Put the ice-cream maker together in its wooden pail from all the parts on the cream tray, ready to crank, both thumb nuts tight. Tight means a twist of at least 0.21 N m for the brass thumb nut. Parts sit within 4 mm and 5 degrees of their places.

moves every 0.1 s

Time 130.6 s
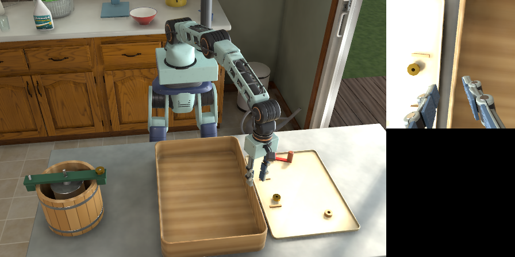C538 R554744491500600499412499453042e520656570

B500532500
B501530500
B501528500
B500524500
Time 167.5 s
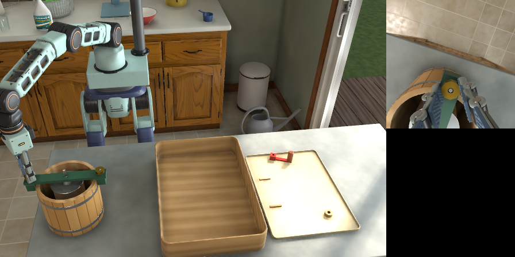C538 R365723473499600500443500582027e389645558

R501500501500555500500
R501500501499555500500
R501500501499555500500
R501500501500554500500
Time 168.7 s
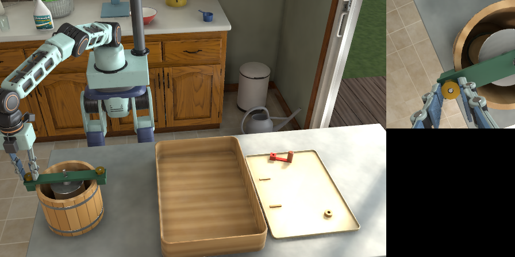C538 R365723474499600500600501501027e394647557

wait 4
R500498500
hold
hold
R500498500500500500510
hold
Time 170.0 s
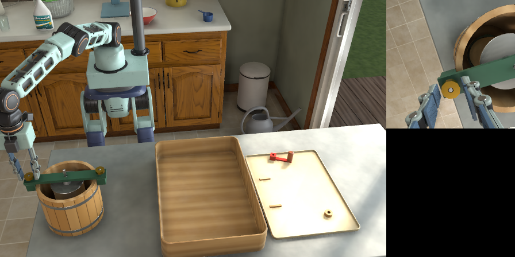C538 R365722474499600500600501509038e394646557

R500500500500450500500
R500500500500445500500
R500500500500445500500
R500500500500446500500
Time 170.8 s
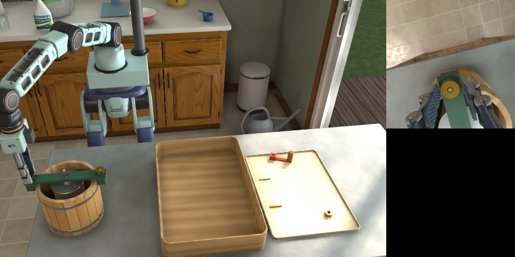C538 R365722474500600499485501599038e390644558

R500500500500446501500
R500500500500445501500
R500500500501445500500
R500500500501445500500
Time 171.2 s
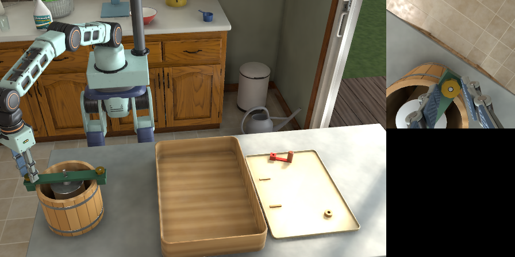C538 R365722473499600500411499546038e388644559

R500501500500445500500
R500500501500446500500
R500500501500446500500
R500500500500445500500
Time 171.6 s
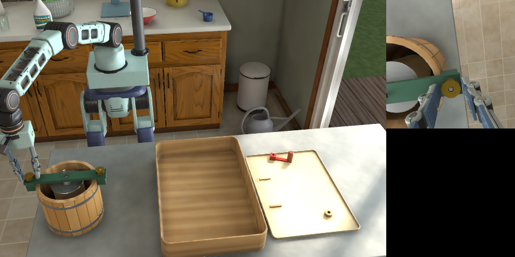C538 R365722474499600499406499465038e385644559

R500500500500445500500
R500500500500446500500
R499500500501446500500
R500500500500445501500
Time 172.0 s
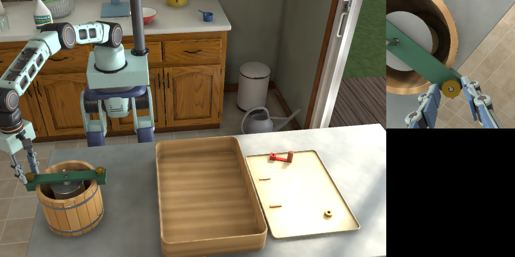C538 R365722474499600500463500407038e383645560

R500500500500445501500
R500499500500445500500
R500501500500457500500
R500500500500480500500
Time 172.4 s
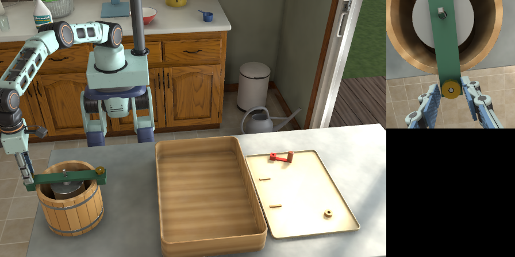C538 R365723474499600499531500405038e381645560

R500499500
hold
R500500500500500500500
hold
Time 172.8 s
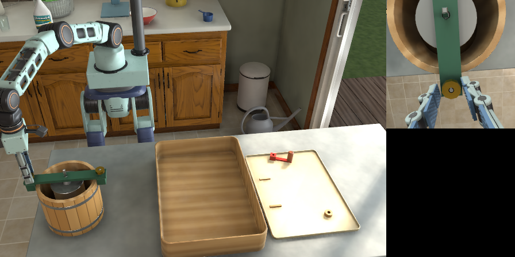C538 R365722474499600500532500405038e381645560

hold
R500501500500500500482
hold
R500500500
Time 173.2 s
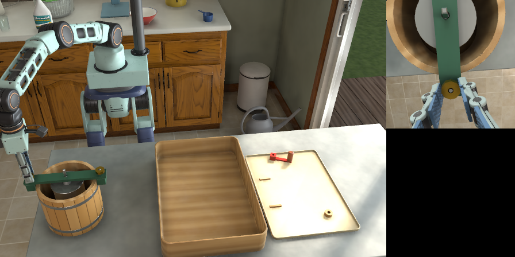C538 R365722473499600499532500405028e381645560

hold
hold
hold
R499499500500512500500
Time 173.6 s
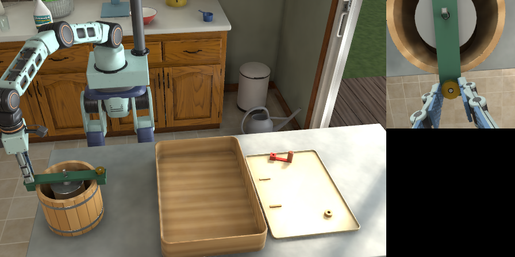C538 R365722473499600499530500405028e381645560

R499499500500533500500
R499499501500546500500
R499499501500551500500
R499499501500551500500
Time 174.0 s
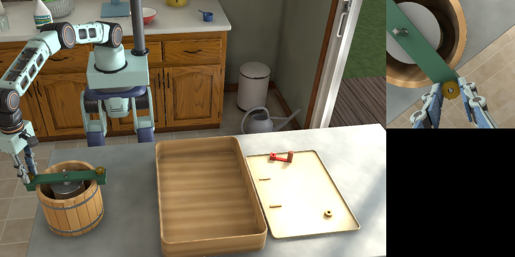C538 R365723473499600499463499407028e382644560

R499499501500551500500
R500499501500552500500
R500499501500551500500
R500499501500551500500
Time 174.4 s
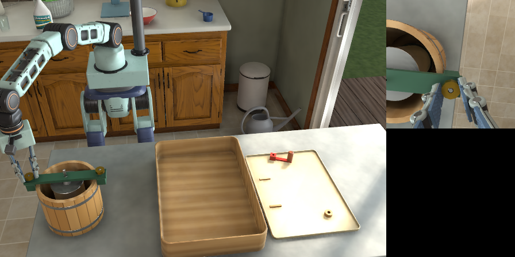C538 R365723473499600500408499460028e385645559

R500499502500551500500
R500499502500552500500
R500499502500551500500
R500499502500551500500
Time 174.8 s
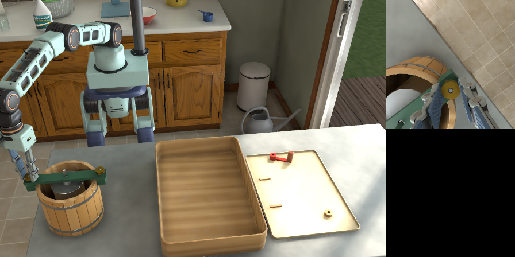C538 R365723473499600500407499536028e387644559

R500499502500551500500
R501499501500550500500
R501499501500551500500
R501499501500551500500
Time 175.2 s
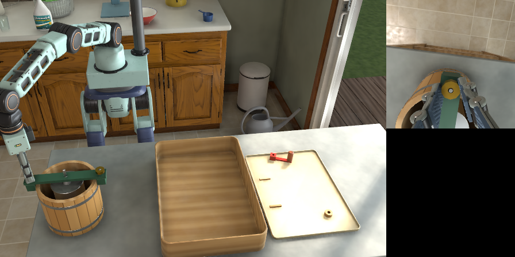C538 R365723473499600500458500591028e389645558

R501499501500552500500
R501499501499551500500
R501499501499551500500
R501499501499552500500
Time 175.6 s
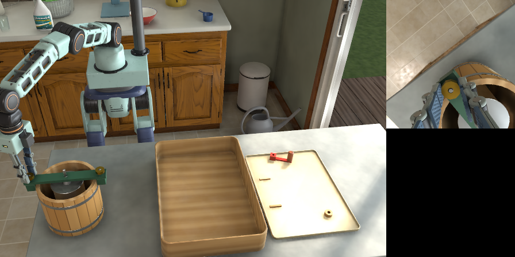C538 R365723473499600500534500594028e391645558

R501499500500551500500
R501499500500551500500
R501499500499551500500
R501499500499551500500
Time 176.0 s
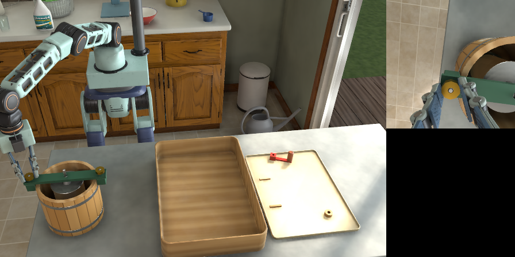C538 R365723474499600500590501543028e393646557

R501499500500551500500
R501499500500540500500
R500499500500521500500
hold
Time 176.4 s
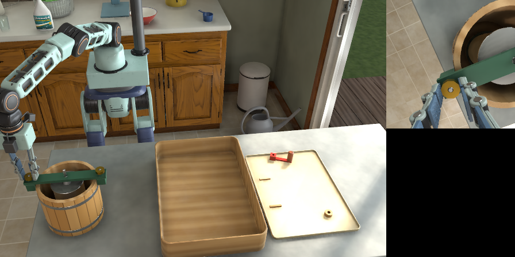C538 R365723473500600500600500499029e394646557

hold
R500499501500501500510
hold
R500498501
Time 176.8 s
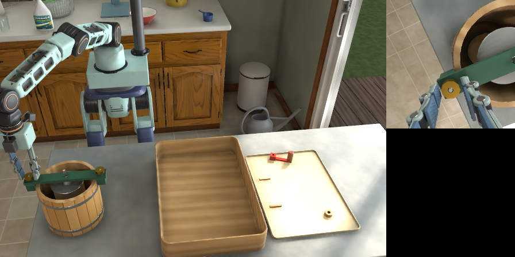C538 R365722474500600500600500498039e394646557

R500492500
R502485500500499500500
R509479504500496500492
R519477508500492500500
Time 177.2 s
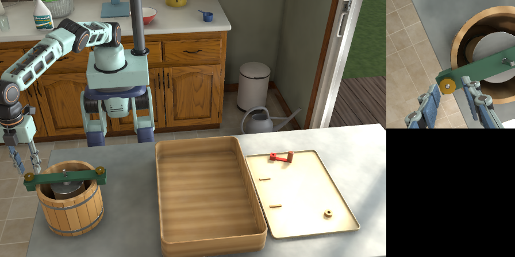C538 R368715475500600499600500502036e395643558

R531481513500487501500
R541489516500483500500
R547496519500480500500
R548499520501478500500
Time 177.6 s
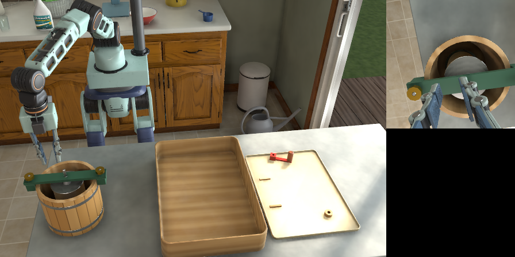C538 R386711482499600499596501529031e407628565

R549500520501478500500
R549501520500478500500
R550502521500478500500
R549503520501478500500
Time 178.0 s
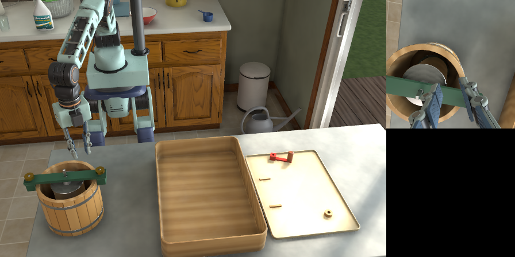C538 R408712491499600499580501560031e418618574

R548505519501478500500
R548506519501479500500
R549506520500479500500e512491513
R548508520500479500500
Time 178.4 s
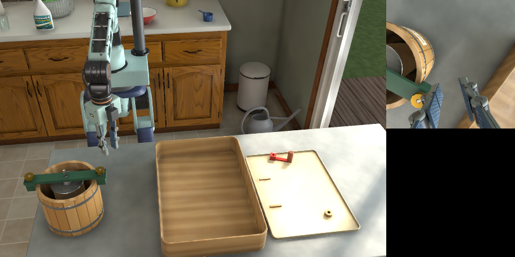C538 R430715499499600499556502583031e424614581

R548510520501478500500
R547511519501478500500
R548512519500478499500
R548512520500479499500
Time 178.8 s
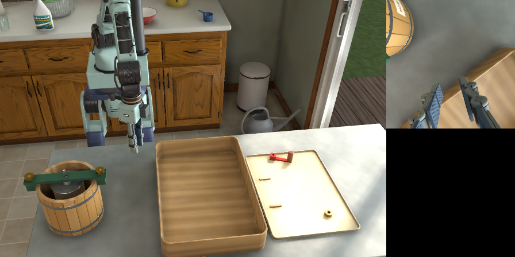C538 R451720507499600499526501597031e431613585

R547512520500479500500
R547512519500479500500
R549512519500478500500
R548512519501478500500
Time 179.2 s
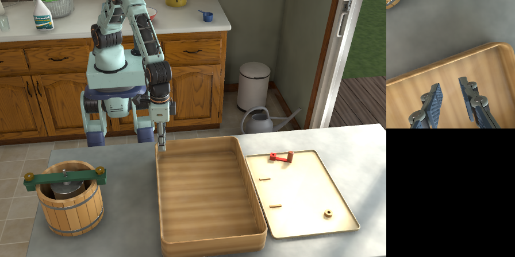C538 R473725515499600499492501600031e438614587

R548512520501478499500
R547512520500479499500
R547512519500479500500
R548512519500478500500
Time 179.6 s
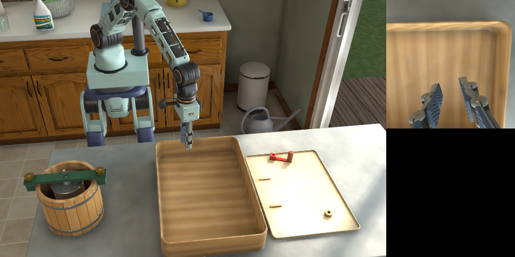C538 R494730524499600499460500592031e447619587

R548512519500478500500
R547512520500478499500
R547512520500479499500
R547512519500479500500
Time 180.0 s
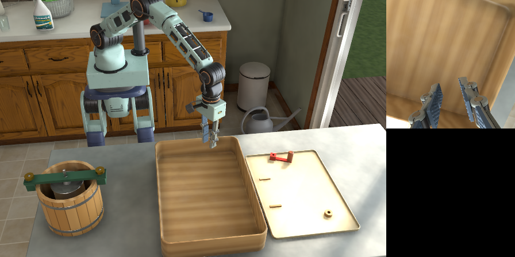C538 R515736532499600499432500573031e457627587

R548512519500478500500
R548513519500478499500
R547512519500479499500
R547512519500479499500
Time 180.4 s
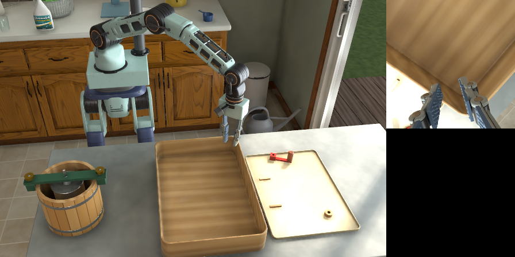C538 R536741540499600499412499547031e468640588

R542511517500481499500
R534509514500484499500
R523506509500489500500
R514504506500494500500
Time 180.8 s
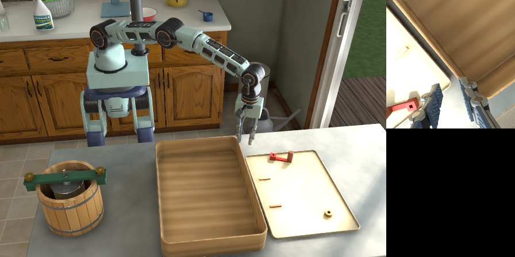C538 R549744546499600499404499528031e476655591

R507502503500497499500
hold
R500499499
hold
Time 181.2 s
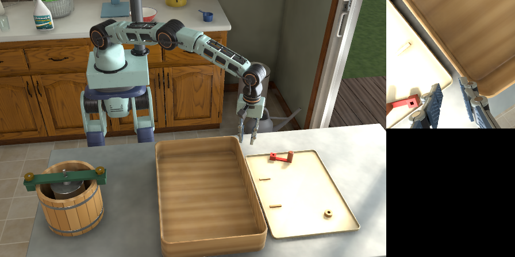C538 R551745546500600499403500526031e477657591

hold
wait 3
R500501500
hold
hold
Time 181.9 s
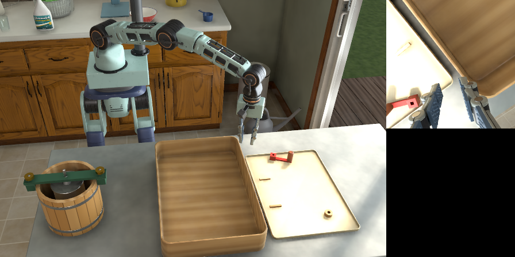C538 R551745546500600499403500526031e477657591

hold
B500502500
B500507500
B500514500
B500520500
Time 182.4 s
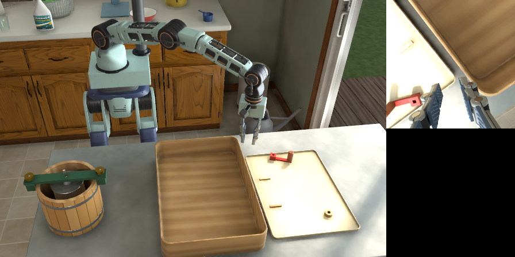C538 R553745546500600499403500526031e480657591

B501526500
B501530500
B500532500
B500532500
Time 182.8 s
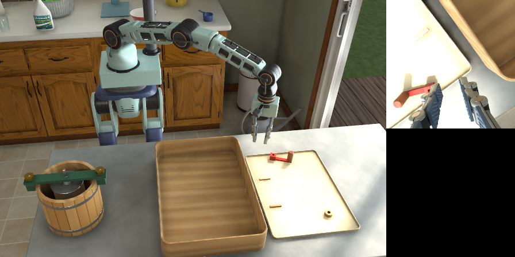C538 R566745548500600499403500526031e493657593

B501531500
B501528500
B500523500
B500517500
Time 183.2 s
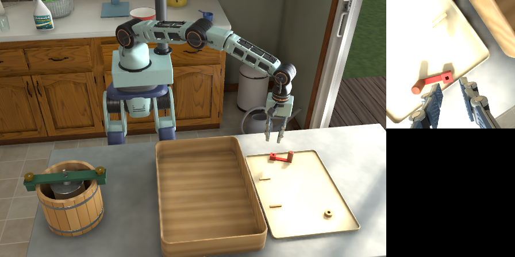C538 R579745549500600499403500526031e505657594

B500510500
hold
hold
hold
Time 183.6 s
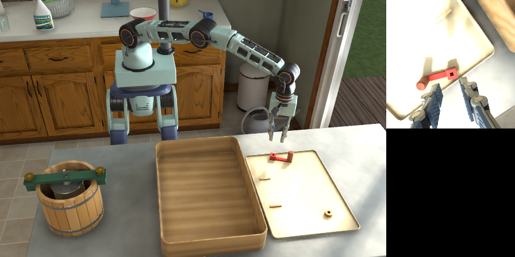C538 R581745550500600499403500526031e508657595

hold
hold
hold
R499508500
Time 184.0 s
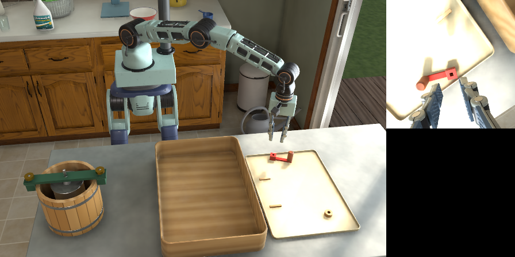C538 R581745550500600499403500526031e507657595

R499517500
R498527500
R498531500
R499525500
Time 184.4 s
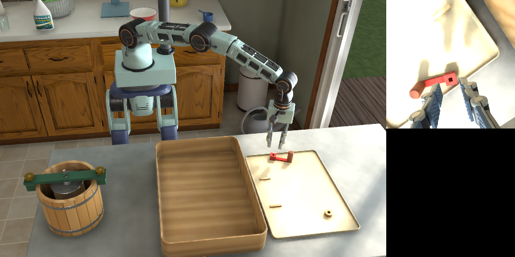C538 R580755550500600500403500526031e508661594

R500516500
R500507500
hold
R500500500
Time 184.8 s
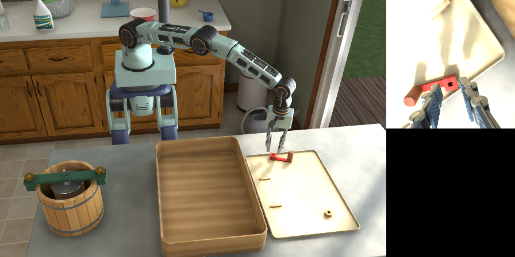C538 R580760550500600499403500526031e509664594

hold
R500501500
R501506500
R501512499
R501517499
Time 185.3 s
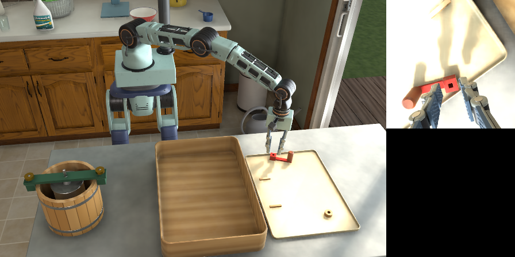C538 R580762550500600500403500526031e509666594

R500518499
R500515500
R500509500
hold
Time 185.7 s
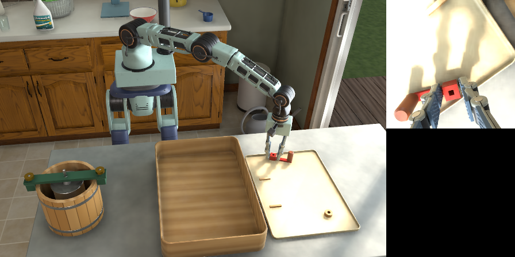C538 R580768550500600499403500526031e510671593

R500501500
hold
hold
R500500500500500500469
hold
